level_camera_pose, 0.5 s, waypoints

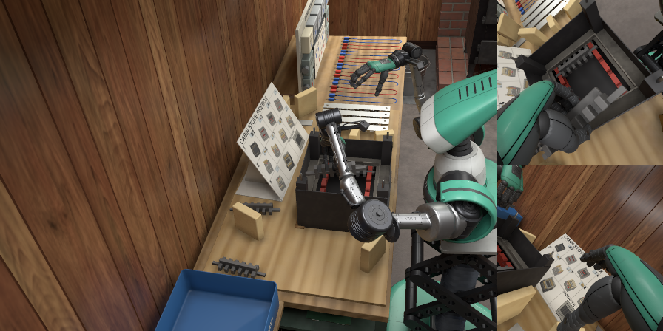R 331 1046 1672, -54 82 -20, -77 -57 -27, 96, tips 15 -12 123, 21 106 124, 4 106 125, -13 107 122, -28 104 102. L 171 1082 1264, -4 93 -35, -24 -35 -90, 20, tips 17 -33 122, 20 -70 125, 4 -67 124, -13 -72 122, -27 -69 109. Base. Camera 1360, -7 63 77, 99 11 0
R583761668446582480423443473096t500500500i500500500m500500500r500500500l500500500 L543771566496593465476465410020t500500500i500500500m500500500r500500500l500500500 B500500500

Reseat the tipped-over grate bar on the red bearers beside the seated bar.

L529780548494593464476464410005t497474489i500520495m501505498r501507498l502503500
